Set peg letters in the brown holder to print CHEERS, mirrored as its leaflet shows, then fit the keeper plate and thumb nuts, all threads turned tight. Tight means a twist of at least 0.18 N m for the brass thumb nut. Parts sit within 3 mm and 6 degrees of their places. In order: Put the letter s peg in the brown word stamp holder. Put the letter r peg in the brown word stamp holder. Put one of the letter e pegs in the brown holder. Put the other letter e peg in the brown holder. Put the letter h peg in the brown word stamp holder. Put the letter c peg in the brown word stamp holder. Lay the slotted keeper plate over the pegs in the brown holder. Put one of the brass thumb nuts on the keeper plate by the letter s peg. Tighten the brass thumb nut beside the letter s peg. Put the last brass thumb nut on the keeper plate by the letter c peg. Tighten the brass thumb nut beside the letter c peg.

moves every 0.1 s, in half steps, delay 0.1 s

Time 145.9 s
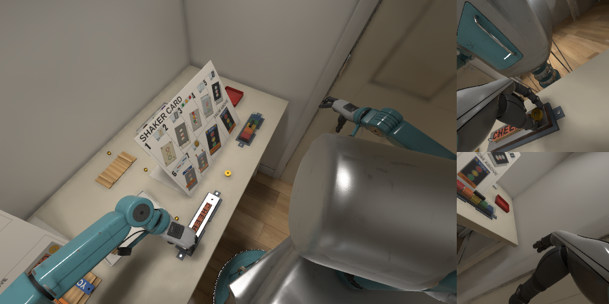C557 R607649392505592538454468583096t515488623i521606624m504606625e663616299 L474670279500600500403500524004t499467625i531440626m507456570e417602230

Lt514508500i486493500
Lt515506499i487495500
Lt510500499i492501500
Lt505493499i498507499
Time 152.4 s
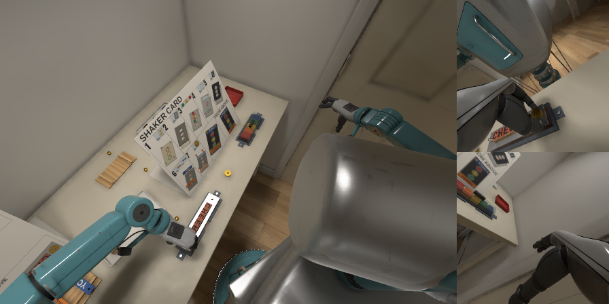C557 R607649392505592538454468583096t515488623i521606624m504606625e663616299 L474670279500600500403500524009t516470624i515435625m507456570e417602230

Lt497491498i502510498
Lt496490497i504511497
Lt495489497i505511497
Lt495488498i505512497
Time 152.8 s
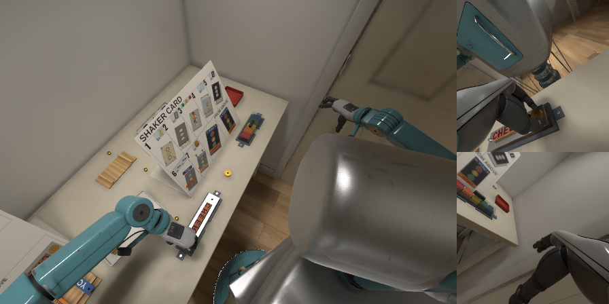C557 R607649392505592538454468583096t515488623i521606624m504606625e663616299 L474670279500600500403500524008t513470624i517436626m507456570e417602230

Lt496487498i504512497
Lt497486498i503512497
Lt499486498i502512497
hold
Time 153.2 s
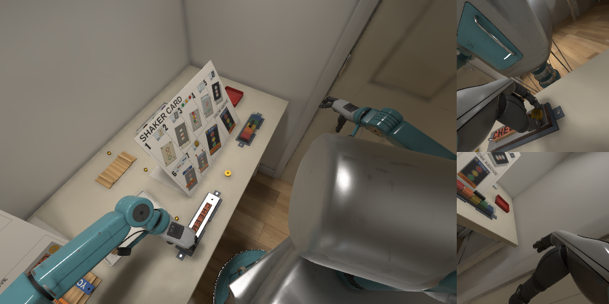C557 R607649392505592538454468583096t515488623i521606624m504606625e663616299 L474670279500600500403500524004t505468625i525440626m507456570e417602230

Lt496498500i504501500
Lt495501500i504498500
Lt497502500i502496500
L500502500t504506500i497493500
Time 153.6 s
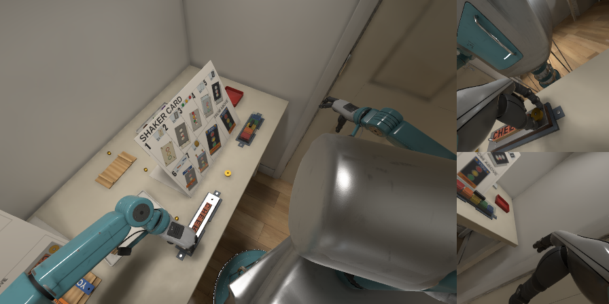C557 R607649392505592538454468583096t515488623i521606624m504606625e663616299 L474670279500600500403500524003t499467625i530441626m507456570e417602230

Lt511508500i490492500
Lt516507500i486493500
Lt513503499i489498500
Lt507497499i494504500
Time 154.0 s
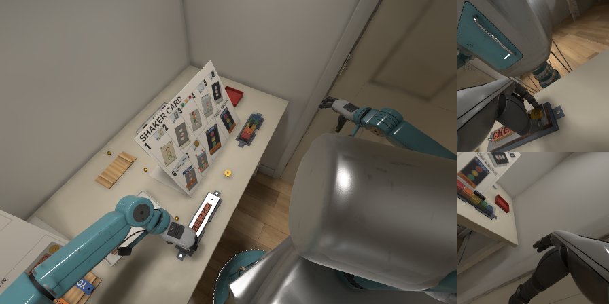C557 R607649392505592538454468583096t515488623i521606624m504606625e663616299 L474671279500600500403500524014t512474625i519432626m507456570e417602230

Lt502491498i499510499
Lt501488498i501512498
L500500500t498490498i502511497
hold
Lt497490498i503511497
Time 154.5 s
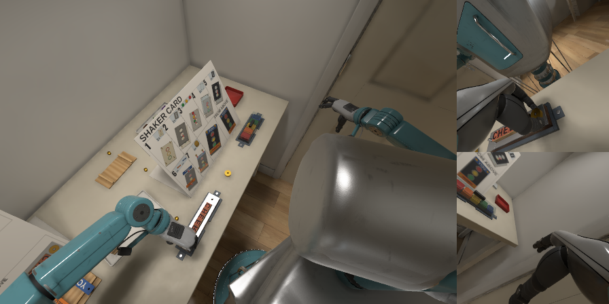C557 R607649392505592538454468583096t515488623i521606624m504606625e663616299 L474671279500600500403500524009t516470624i515436626m507456570e417602230

Lt496489498i504511497
Lt495488498i505511497
Lt495487498i504512497
Lt496486498i503513497
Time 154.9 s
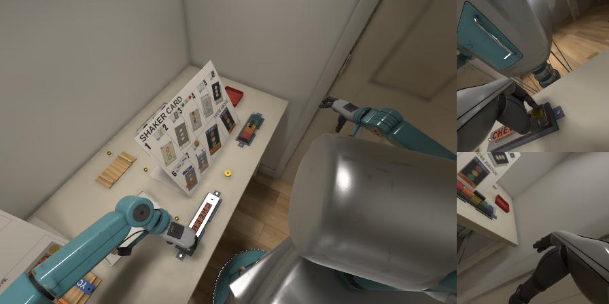C557 R607649392505592538454468583096t515488623i521606624m504606625e663616299 L474671279500600500403500524008t511470625i520437626m507456570e417602230

Lt498486498i502513497
Lt500486498i501512497
Lt496497499i503502499
Lt495500500i504498500
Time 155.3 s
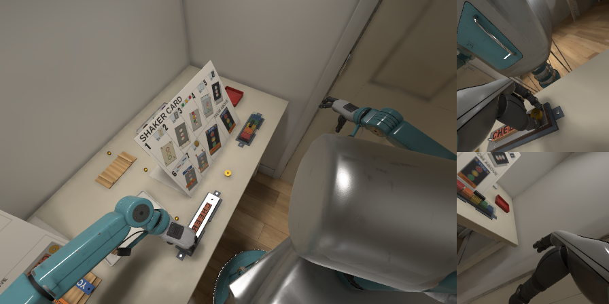C557 R607649392505592538454468583096t515488623i521606624m504606625e663616299 L474670278500600500403500524002t503466625i526442626m507456570e417602230

Lt496501500i504497500
Lt501504499i500495500
Lt509507499i493493500
Lt514508500i486493500
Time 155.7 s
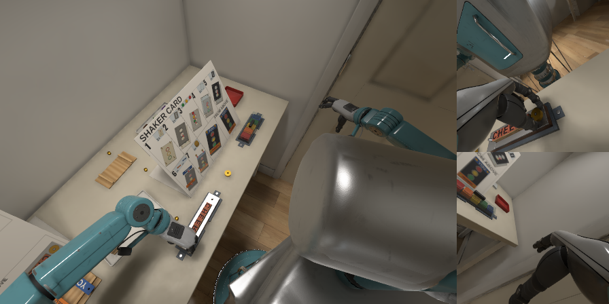C557 R607649392505592538454468583096t515488623i521606624m504606625e663616299 L474671279500600500403500524004t499467625i530439626m507456570e417602230

Lt515506500i487495500
Lt510500500i492501500
Lt504493499i497507499
Lt501488498i501512498
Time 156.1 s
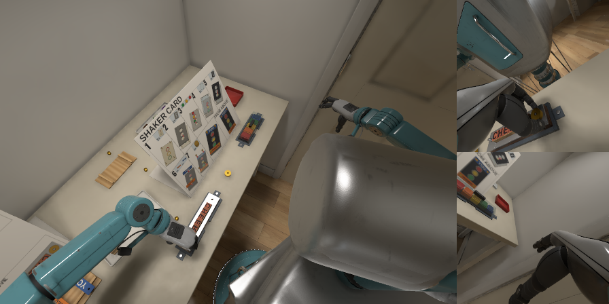C557 R607649392505592538454468583096t515488623i521606624m504606625e663616299 L474671279500600500403500524015t516474625i516432626m507456570e417602230

Lt498489498i502512498
hold
Lt497490497i502510497
Lt496489498i503510497
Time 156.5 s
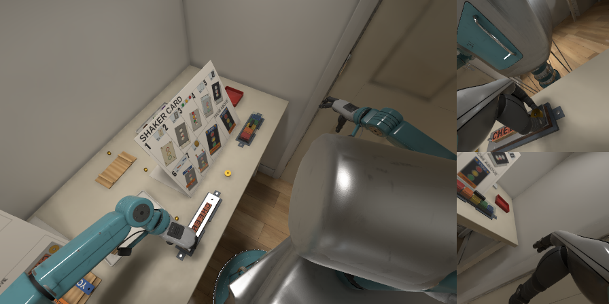C557 R607649392505592538454468583096t515488623i521606624m504606625e663616299 L474671278500600500403500524009t516471625i516436626m507456570e417602230

Lt495489498i504511497
Lt495488498i505511497
Lt495486498i504512497
Lt496486498i503512497
